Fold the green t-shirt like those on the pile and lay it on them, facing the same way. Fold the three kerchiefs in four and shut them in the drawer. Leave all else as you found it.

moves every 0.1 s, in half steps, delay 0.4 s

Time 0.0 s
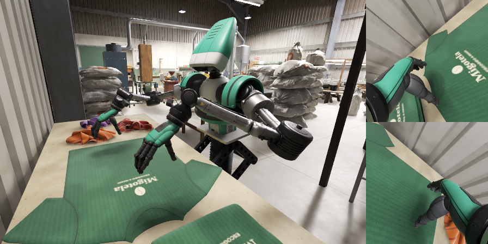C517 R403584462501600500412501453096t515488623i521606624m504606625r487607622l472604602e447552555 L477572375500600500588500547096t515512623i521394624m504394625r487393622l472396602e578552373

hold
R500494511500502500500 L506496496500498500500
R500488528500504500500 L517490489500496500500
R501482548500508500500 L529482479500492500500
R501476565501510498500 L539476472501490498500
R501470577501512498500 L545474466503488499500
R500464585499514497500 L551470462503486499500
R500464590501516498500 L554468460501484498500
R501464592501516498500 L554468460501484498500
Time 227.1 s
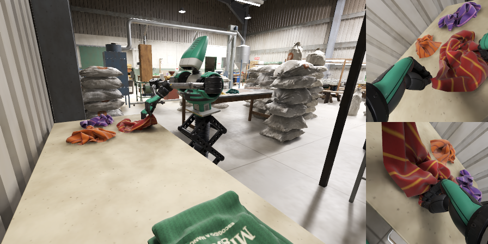C517 R430609595499600500431499428000t516538625i521553626m505549626r487547621l472549609e432540695 L444577546492600498597508524000t514456624i522448626m504457624r487453622l472451609e541524503

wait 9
R504500501
R504488501
R500470500m500487492
R500456500
R499448502497502501500e500472504
R499446502e501474509
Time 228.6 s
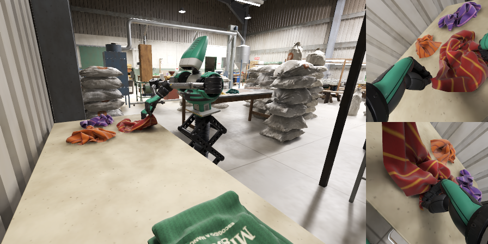C517 R430608595500600500431500428000t516539625i521552626m505549627r487547621l472549609e432540695 L444577546492600498597508524000t514456624i522448626m504457624r487453622l472451609e541524503

R492446503497504503500e503478510
R486448508495506507500
R479452509495506507500
R479458511496506505500
R479466509497504503500
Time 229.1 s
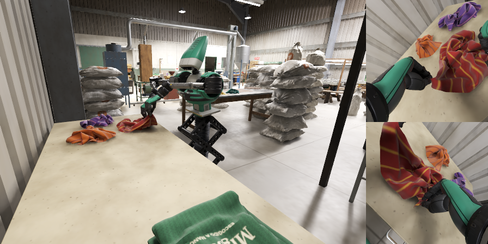C517 R429595595498600498429498429000t516540625i521552626m503549626r487547621l472549609e432534698 L444577546492600498597508524000t514456624i522448626m504457624r487453622l472451609e541524503

R485476507497502503500
R490488503
hold
hold
hold
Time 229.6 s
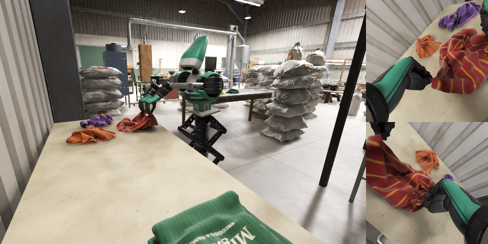C517 R424584598494600495426492433000t516539625i521552626m503549626r487547621l472549609e434531702 L444577546492600498597508524000t514456624i522448626m504457624r487453622l472451609e541524503

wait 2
R497484503499502502500 L501486496499500502500
R492466503497502503500 L504472491498498506500
R490448505496502505500 L506458485499498508500
R486438508495504507500 L506448483499496508500
R482428508493504506500e510474514 L505438481497496507500e522482498
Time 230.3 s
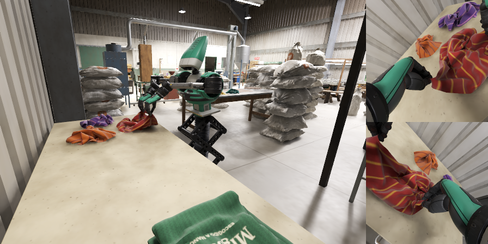C517 R423583598493600494426491433000t516539625i521552626m503549626r487547621l472549609e434531703 L444576546491600498597509524000t514456624i522448626m504457624r487453622l472451609e542524503

R480422507493504506500 L506432479497496507500e522478500
R482418508495504509500 L504428478496496509500
R482418508495504509500 L503428480496496509500t506464479
R483418506493504508500 L505426481498496510500
R483418506493504508500 L503424480498496510500
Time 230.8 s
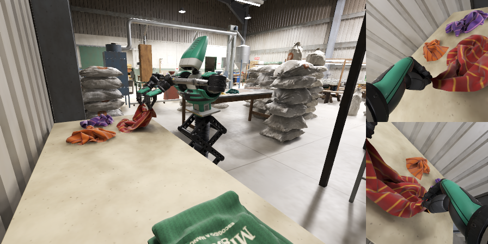C517 R418566599487599489425483436000t516539625i521552626m503549626r487547621l472549609e436525706 L445561541484599495595517527000t514456624i522448626m504457624r487453622l472451609e548520503

R483416506493504508500e505476504 L503424482496496511500
R483416504492502510500e507474503 L503424482496498511500e505490504
R485416505492502510500e506476502 L502424484496498511500e511482504
R485420505494502511500e503484499 L502426484496498511500
R485418505491502512500e506480502 L502420484495498513500
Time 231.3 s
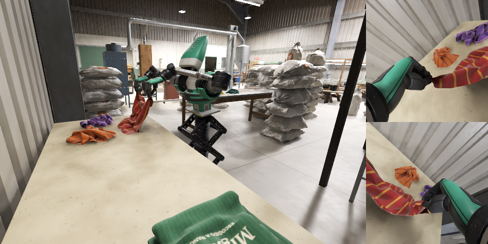C517 R413543601479596484424474441000t516539625i521552626m504549626r487547621l472549609e438520708 L445541535475596492592527530000t514456624i522448626m504457624r487453622l472451609e553517503

R485418505491500512500 L502422484495498513500
R485416505492500510500 L500420483495500513500
R488418504492502510500 L499420485495500513500
R486418503491502512500 L499420485497498514500
R486418503491502512500 L499420485497498514500
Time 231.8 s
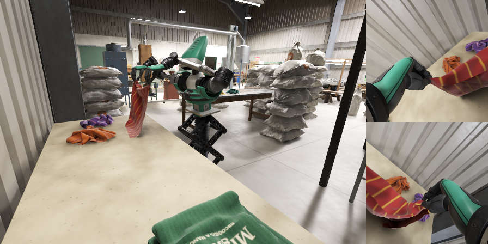C517 R408520602469592477427461444000t516539625i521552626m504548626r487547621l472549609e439514708 L445519531464592487587538530000t514456624i522448626m504457624r487453622l472451609e555513504

R488416504492502510500e504474489 L499418487495498513500e495476507
R488418504492502510500e506470489 L499416487496498511500
R490424503492500510500e504476489 L498422489496498511500
R490434503494500511500 L500432489496500511500
R491446501495502509500 L499446491496500509500
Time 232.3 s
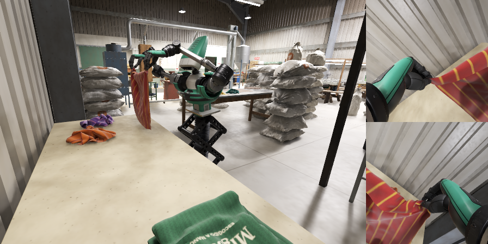C517 R404498603461587471430451448000t516539625i521552626m504548626r487547621l472549609e440508705 L444497526454587483582549529000t514456624i522448626m504457624r487453622l472451609e554508506

R494460500495502507500 L498458493497498507500
R498476499 L499476497
hold
hold
hold
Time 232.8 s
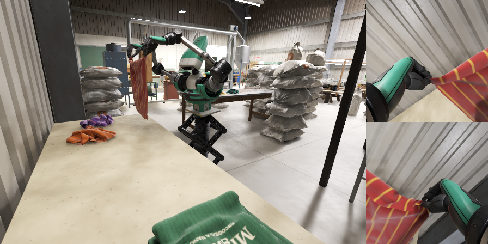C517 R401481603454582467434443452000t516539625i521552626m504548626r487547621l472549609e440503702 L444480523447582480577557528000t514456624i522448626m504457624r487453622l472451609e551503508

hold
hold
L500500500
hold
hold
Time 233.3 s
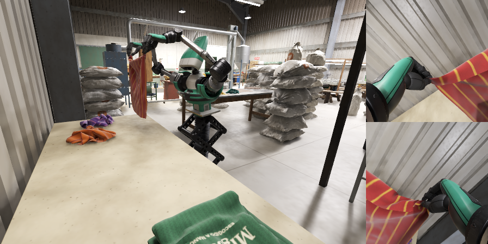C517 R401480603453582466434442452000t516539625i521552626m504548626r487547621l472549609e440503702 L444479523446582480577557528000t514456624i522448626m504457624r487453622l472451609e551503508

hold
hold
hold
hold
hold
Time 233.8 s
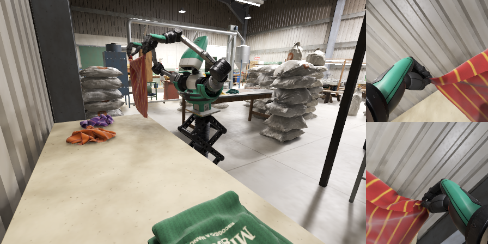C517 R401480603453582466434442452000t516539625i521552626m504548626r487547621l472549609e440503702 L444479523446582480577557528000t514456624i522448626m504457624r487453622l472451609e551503508

hold
hold
hold
hold
hold
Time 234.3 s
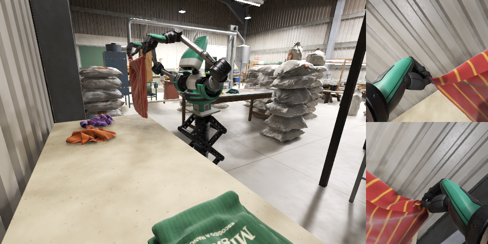C517 R401480603453582466434442452000t516539625i521552626m504548626r487547621l472549609e440503702 L444479523446582480577557528000t514456624i522448626m504457624r487453622l472451609e551503508

hold
hold
hold
B501503500
B502509500
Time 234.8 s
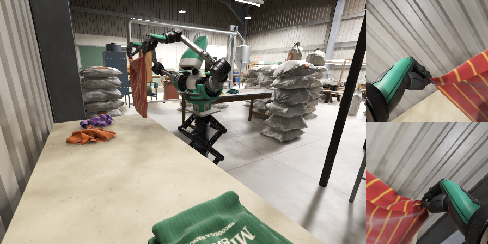C517 R401480603453582466434442452000t516539625i521552626m504548626r487547621l472549609e440503702 L444479523446582480577557528000t514456624i522448626m504457624r487453622l472451609e551503508

B502516500
B503522500
R505498493 B504528500
B505533500
B506539500
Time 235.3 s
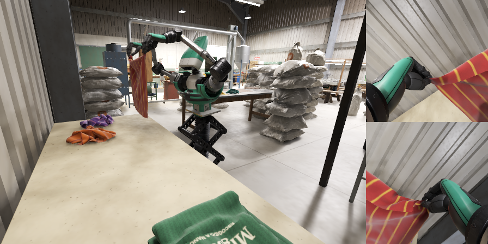C517 R402480600453582466434442452000t516539625i521552626m504548626r487547621l472549609e441503698 L444479521446582479577557528000t514456624i522448626m504457624r487453622l472451609e552503504

B507544500
B507549500
B508553500
B509557500
B509560500
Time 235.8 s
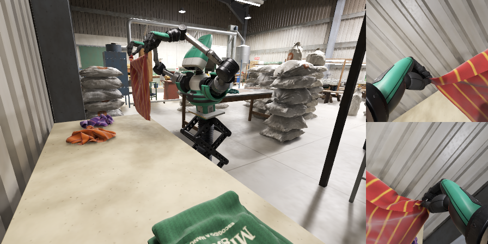C517 R408480582453582466434442452000t516539625i521552626m504548626r487547621l472549609e448503680 L451479502446582480577558528000t514456624i522448626m504457624r487453622l472451609e558503486

B509563500
B510566500
B510568500
B510569500
B511569500
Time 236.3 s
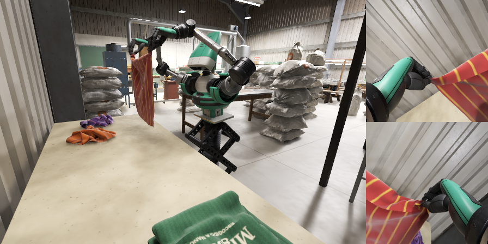C517 R419480551453582466434442452000t516539625i521552626m504548626r487547621l472549609e458503650 L461479472446582480577557528000t514456624i522448626m504457624r487453622l472451609e569503456

B511569500
B510569500
B510568500
B510566500
B510564500
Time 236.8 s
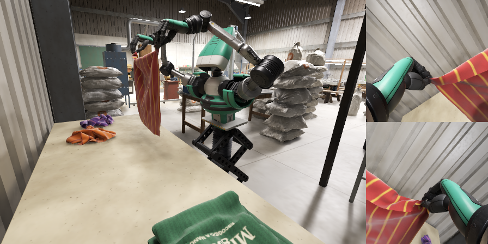C517 R432480515453582466434442452000t516539625i521552626m504548626r487547621l472549609e471503614 L474479435446582480577558528000t514456624i522448626m504457624r487453622l472451609e581503420

B509561500
B509558500
B508554500
B507550500
B507545500
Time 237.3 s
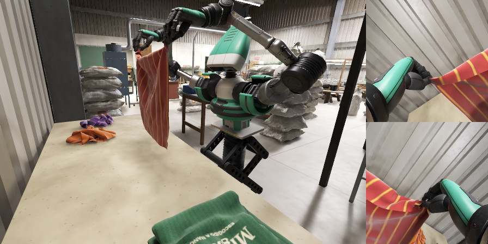C517 R444480481453582466434442452000t516539625i521552626m504548626r487547621l472549609e483503580 L486479401446582480577557528000t514456624i522448626m504457624r487453622l472451609e593503386

B506540500
B505535500
B504529500
B504523500
B503517500
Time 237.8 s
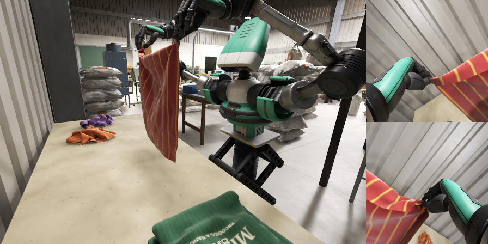C517 R453480455453582467434442452000t516539625i521552626m504548626r487547621l472549609e491503555 L495479376446582480577558528000t514456624i522448626m504457624r487453622l472451609e602503361

B502511500
hold
hold
hold
hold
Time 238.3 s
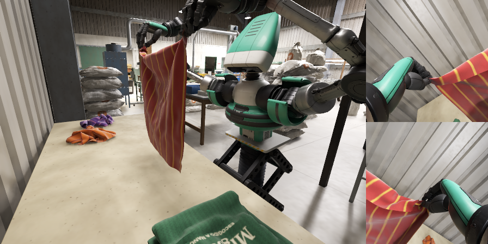C517 R456480444453582467434442452000t516539625i521552626m504548626r487547621l472549609e495503544 L499479365446582480577557528000t514456624i522448626m504457624r487453622l472451609e606503350

hold
hold
hold
hold
hold
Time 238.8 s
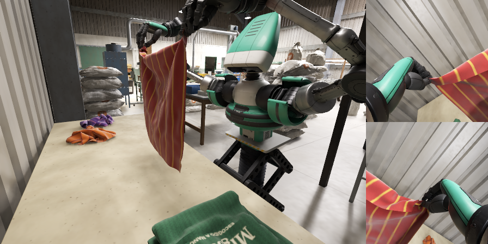C517 R456480445453582466434442452000t516539625i521552626m504548626r487547621l472549609e495503544 L498479366446582480577557528000t514456624i522448626m504457624r487453622l472451609e606503350

hold
hold
hold
hold
hold
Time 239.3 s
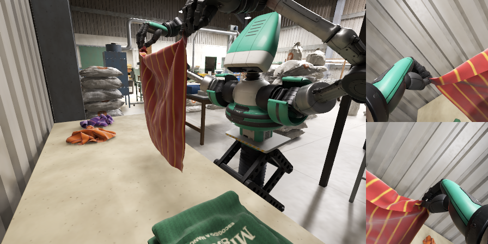C517 R456480445453582466434442452000t516539625i521552626m504548626r487547621l472549609e495503544 L498479366446582480577558528000t514456624i522448626m504457624r487453622l472451609e606503350

hold
hold
hold
hold
hold
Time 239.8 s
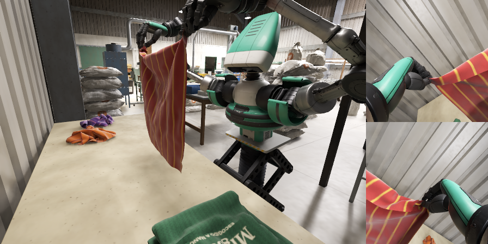C517 R456480445453582466434442452000t516539625i521552626m504548626r487547621l472549609e495503544 L498479366446582480577558528000t514456624i522448626m504457624r487453622l472451609e606503350

hold
hold
hold
hold
hold
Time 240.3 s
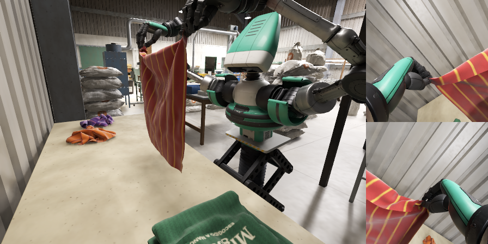C517 R456480445453582466434442452000t516539625i521552626m504548626r487547621l472549609e495503544 L499479366446582480577557528000t514456624i522448626m504457624r487453622l472451609e606503350

hold
hold
hold
hold
hold
hold
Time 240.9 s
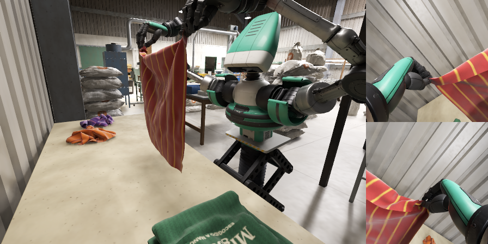C517 R456480445453582466434442452000t516539625i521552626m504548626r487547621l472549609e495503544 L499479366446582480577557528000t514456624i522448626m504457624r487453622l472451609e606503350

R499504502 L500504500
R499510504501502498500 L503510499501498498500
R498514506501504496500 L503514499501496496500
R497516507503504497500 L501518498501496496500
R496520509503504497500 L501522496501496496500
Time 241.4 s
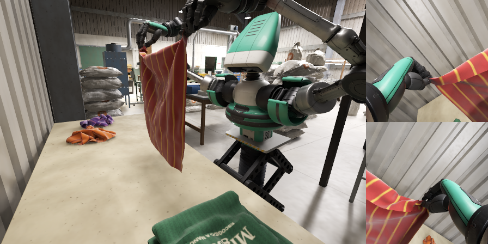C517 R456480445453582466434442452000t516539625i521552626m504548626r487547621l472549609e495503544 L498480366446582480577558528000t514456624i522448626m504457624r487453622l472451609e606503350

R496524509504504495500 L503524497502496494500
R496526509502506494500 L503524497502496494500
R496524511502506494500 L503522497503496497500
R496522509503504497500 L503522497503496497500
R497518507503504497500 L503520499501496496500
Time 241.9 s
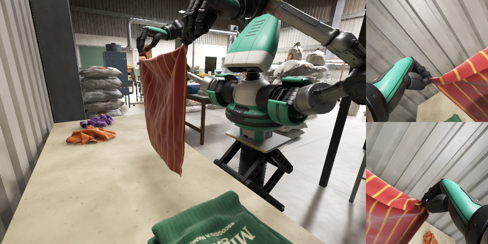C517 R455486447455584470430446453000t516539625i521552626m504548626r487547621l472549609e495505546 L499485365450584479578554532000t514456624i522448626m504457624r487453622l472451609e606504349

R497514507 L503516499501496496500
R498512506501502498500 L503510499
R499506502501502498500 L501504498501498498500
hold
R500498500
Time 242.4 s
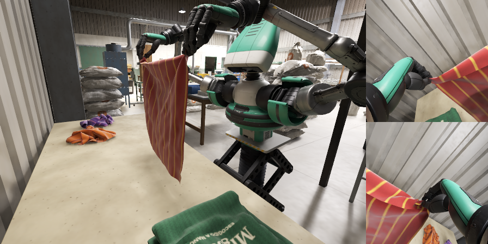C517 R454492450457586474427449455000t516539625i521552626m504548626r487547621l472549609e495507547 L500491364454586479578551536000t514456624i522448626m504457624r487453622l472451609e607506349

hold
hold
hold
hold
L502498501
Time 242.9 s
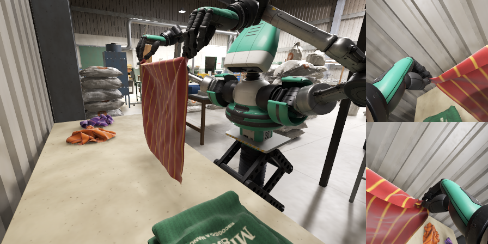C517 R454492450457587474426450455000t516539625i521552626m504548626r487547621l472549609e495507547 L500492364455587479579550537000t514456624i522448626m504457624r487453622l472451609e607506349

hold
hold
hold
hold
hold
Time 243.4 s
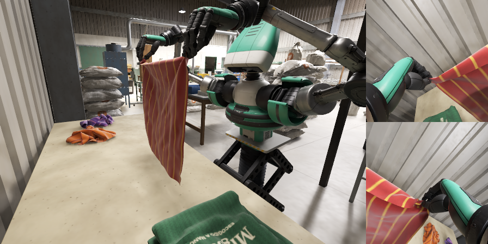C517 R454492450457587474426450455000t516539625i521552626m504548626r487547621l472549609e495507547 L500492364455587479579550537000t514456624i522448626m504457624r487453622l472451609e607506349

hold
hold
hold
R500500500 L500498500
R491504496 L491496495
